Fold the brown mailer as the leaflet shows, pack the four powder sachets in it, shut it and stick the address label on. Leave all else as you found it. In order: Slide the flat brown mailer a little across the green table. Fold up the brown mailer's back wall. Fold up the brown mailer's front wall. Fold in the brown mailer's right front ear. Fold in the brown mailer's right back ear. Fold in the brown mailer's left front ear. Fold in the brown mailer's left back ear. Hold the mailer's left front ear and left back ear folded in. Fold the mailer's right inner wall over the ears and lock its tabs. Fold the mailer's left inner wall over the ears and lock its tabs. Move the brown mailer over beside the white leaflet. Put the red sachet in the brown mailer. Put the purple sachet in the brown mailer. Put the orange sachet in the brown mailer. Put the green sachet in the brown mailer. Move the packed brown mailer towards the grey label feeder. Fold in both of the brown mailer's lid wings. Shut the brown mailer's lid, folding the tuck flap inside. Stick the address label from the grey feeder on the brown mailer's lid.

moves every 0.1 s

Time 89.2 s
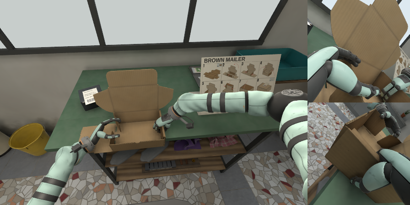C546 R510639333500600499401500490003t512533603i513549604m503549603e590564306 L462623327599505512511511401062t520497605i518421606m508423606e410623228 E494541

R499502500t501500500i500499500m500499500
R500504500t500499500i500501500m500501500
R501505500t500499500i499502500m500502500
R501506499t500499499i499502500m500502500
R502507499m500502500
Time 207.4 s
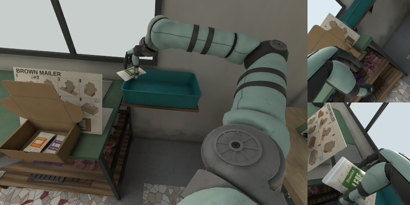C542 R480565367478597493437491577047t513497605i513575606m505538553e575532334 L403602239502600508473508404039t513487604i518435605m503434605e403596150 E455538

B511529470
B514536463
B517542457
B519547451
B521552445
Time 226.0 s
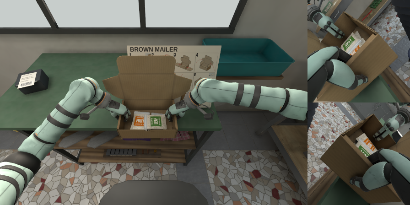C552 R522625323499600500400499500003t513533604i518548604m503549605e609565289 L465625323500600500400500501003t512468604i517453604m502453605e405604270 E500547

B504561499
B504564499
B505567500
L500498499 B505569500
B504568500
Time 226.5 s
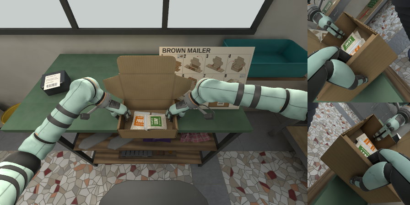C552 R522626323500600500400500500003t513533604i518548604m503549605e610565289 L466626323500600500400500501003t512468604i517453604m502453605e406604270 E500547

B504567500
B505565500
B505561500
B504557500
B503551500
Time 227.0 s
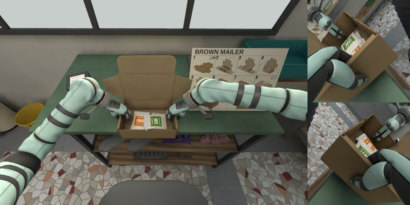C552 R523625323500600500400500500003t513533604i518548604m503549605e610565289 L466626323500600500400500501003t512468604i517453604m502453605e406604270 E500547

B503544500
B503537500
Rt505535477m501486492 B502530500
B501521500
B501512500
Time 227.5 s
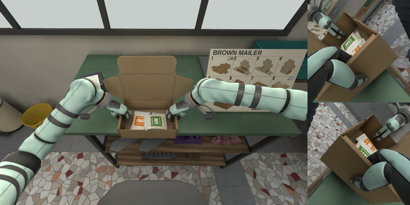C552 R523625323500600500400500500003t512533604i518548604m502549604e609565289 L467626323500600500400500501003t512468604i517453604m502453605e405604270 E500547

hold
hold
hold
hold
hold
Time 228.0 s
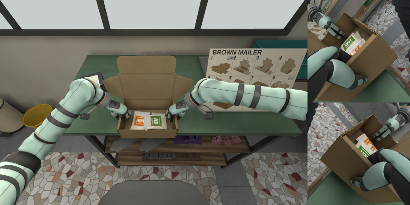C552 R522626323499600500400499500003t512533604i518548604m502549604e606565289 L466625323500600500400500501003t512468604i517453604m502453605e402604270 E500547

R498498508 L498499508
R499499518500501499500 L499499518
R499502525 L500502525
R499506529m503485492 L500506528500499500500
R499508525501500500500 L500508524
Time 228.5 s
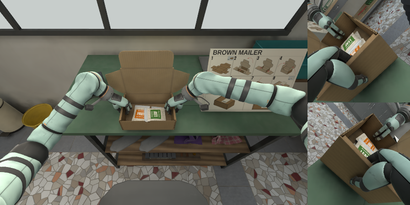C552 R522628335500600499400500501003t512533604i518548604m500548604e601567293 L465628335500600499400500500003t512468604i517453604m502453605e407602276 E500547

R499508517 L499508517
R500508508 L499507508
R500508501 L500507501
R500505499m504485491 L501505498
R500502499 L500502499
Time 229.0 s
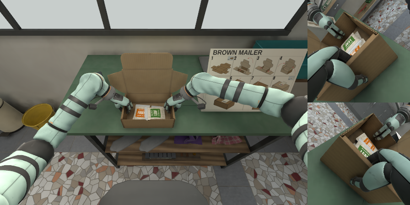C552 R522632339500600500400500500003t512532604i518548604m502548604e597571294 L465632339500600500400500500003t512468604i517453604m502453605e410602278 E500547

R500500499
Rt504536477m500487494 L500499499
hold
Rm498488494
Lt505463477i499525485
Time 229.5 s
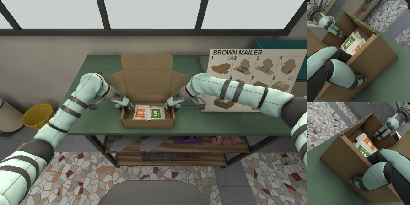C552 R522633339500600500400500501003t513533604i518548604m506548605e597571294 L465633339500600500400500500003t512468604i517453604m502453605e410602278 E500547

R500498499500499500500
Rt502520491i499487494m500494497 Lt502479491i499513494m502508496
Rt501500500i500499500m502499500 L500498499t501500500i499500500m500501500
Rt500499500i500501500m502501500 Lt500501500i500499500m500499500
Rt500499500i500501500m501501500 Lt500501500i502498500m499498500
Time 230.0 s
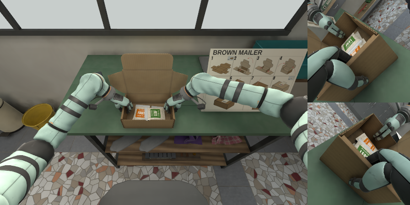C552 R522633339500600500400500500007t513530604i518550605m506550605e597571294 L465633339500600500400500500007t512471604i516451605m502451606e410602278 E500547

R500493498t500499499i500502499m501502499 L500493499t500501499i501498499m500498499e503500501
R501485498t500498500i500502500m501503500 L499485498t500502500i500498500m500498500
R501476497t500490500i500510500m500509500 L499477496t500509500i500491501m500492500
R501470495t500485500i500518500m499513500 L499470495t501514500i500486501m501487500
R504466493t500488500i499514500m499510500 L495466494
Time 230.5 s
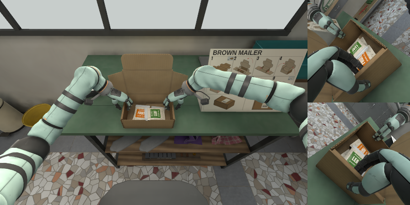C552 R522622337500600500400500500030t513519604i518563605m506561605e600566294 L465622337500600500400500500028t512481604i517440605m502441605e408599280 E500547

R511464492501499500500i499505500m497505500 L489464492501501500500i501494500m501493500
R519465492502498500500 L482466492503503500500
R527469492503496500500 L473470492504504499500t500501500e479486496
R533472492504495500500 L467472492504505499500e478487493
R535473492504495500500 L465473492504505500500e477484492
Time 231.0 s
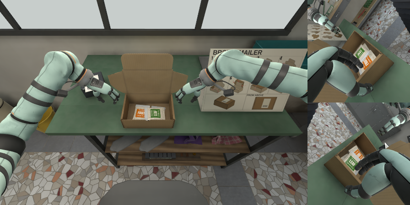C552 R534606334500600506400501495036t513515604i517564605m504563605e611555287 L453606334501600506400500505036t513486604i518436605m503436605e396591278 E500547

R527479494503496500500 L473480494503504500500
R513490497 L487490497
hold
hold
hold
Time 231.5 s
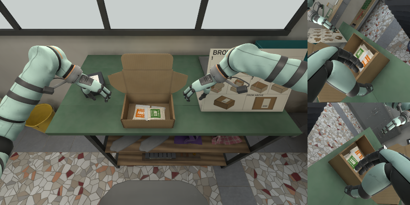C552 R541601333500600509400501492036t513515604i517564605m504563605e616552283 L446602333501600509400500509036t513486604i518436605m503436605e391587276 E500547

R502485504504494501500 L497485503504506499500
R504470508508488502500e499490502 L495471508508512498500
R505466509510485502500e498488503 L494467510509514498500
R504468510509485502500 L494468510510514498500
R501475514508485503500 L498474512509514498500
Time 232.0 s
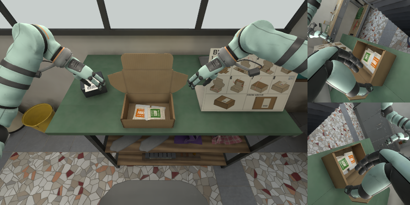C552 R543586339493597522405500468036t513515604i517564605m504563605e615547284 L443587339508597523405501531036t513486604i518436605m503436605e391579282 E500547

R497484515508485504500 L502483515508515497500
R494490517507485504500 L506490517507515497500
R492494518507485503500 L508494518507515497500
R491496519507485503500 L509496519507515496500
R492496519506485504500 L509496518507515496500
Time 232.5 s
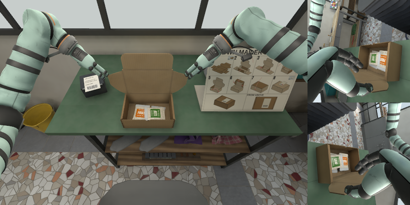C552 R539583348479593530417499444036t513515604i517564605m504563605e607550291 L447583348522593530417502556036t513486604i518436605m503436605e399575291 E500547

R492496519506485504500 L508496518507515497500
R491498517507485503500 L508497518507514497500
R491507512505490502500 L510506513505509498500e522501511
R491517507502496501500 L510517506503504499500e519511505
R491521503501499500500 L509521502e514515501
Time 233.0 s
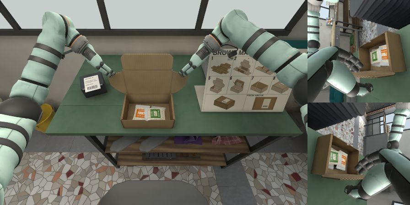C552 R533588357467589531431500427036t513515604i517564605m504563605e596554298 L453588357533589532431500572036t513486604i518436605m503436605e409575297 E500547

R492520500 L508520500
R493519499 L507519499500500500500
R494516499 L506516499
R497510498 L504509498
hold
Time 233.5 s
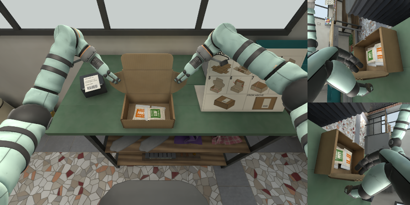C552 R530596357467589532431501427036t513515604i517564605m504563605e593560299 L456597357533589532431500572036t513486604i518436605m503436605e413581296 E500547

hold
hold
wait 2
Rt500505500i500496500m500496500 Lt500495500i500505500m500505500
hold
Rm500496500 Li500505500m500505500
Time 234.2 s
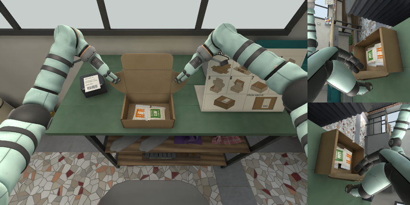C552 R530596357468589532431501427030t513518604i517562605m504561605e593560299 L456596357533589532431500572030t513483604i518440605m503440605e413581296 E500547

Rt500504500i500497500m500496500 Lt500496500i500505500m500505500
Ri500497500m500496500 Li500505500m500505500
Rt500503500m500496500 Lt500497500i500505500m500505500
Rt500503500i500497500m500496500 Lt500497500i500505500m500505500
Rt500503500m500496500 Lt500497500i500505500m500505500
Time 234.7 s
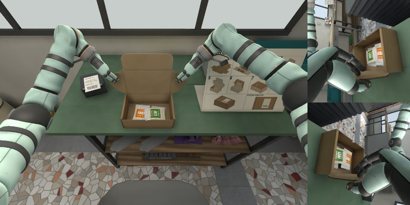C552 R530596357468589532431501427021t513522604i517558605m504555605e593560299 L456596357533589532431500572019t513478604i518447605m503447605e413581296 E500547

Rt500504500i500497500m500501500 Lt500496500i500505500m500505500
R500499499i500497501 Lt500501500i500506500m500500499
Rt499498500 Li500506500
Ri500496500 Li500506500
Ri500494500 Lt500492498i499505498m500504499
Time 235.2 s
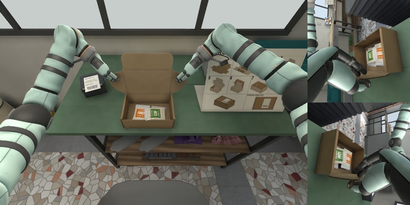C552 R530596358468589532431501427019t513523604i517553606m504556605e593560299 L456596357533589532431500572014t513479604i518455606m503448605e413581296 E500547

Rt500499500i500494500 Lt502475492i498514492m501509497
Ri500495500 Lt504464483i498520487m501514495
Ri500494500 Lt505468483i499518488m501514494
Ri500494500 Lt506468481i500521486m500513493
Rt501507498i500494498m500498499
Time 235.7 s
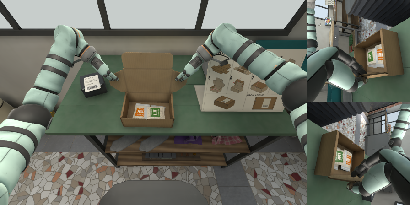C552 R530596358468589532431501427016t512522604i517545606m504556605e593560299 L456596357533589532431500572000t512469602i517461603m504451605e413581296 E500547

Rt502524492i499486492m500492497 Lt507467480i498522486m501515492
Rt505536482i498479486m500487495 Lm502515493
Rt505533482i499480487m500488495
Rt505527486i499480488m500492497
Rt506530483i498478486m500490496
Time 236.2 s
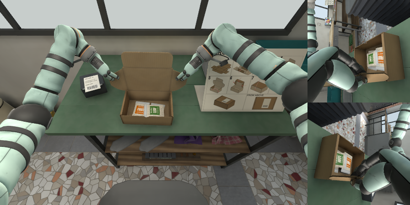C552 R530596357467589531431501427001t511532602i517540603m503551603e593560299 L456596357533589532431500572000t511469602i517462603m500453605e413581296 E500547

Rt507531481i498477485
Rt507533480i497475485m501487495
hold
hold
Rt508534479i497475483
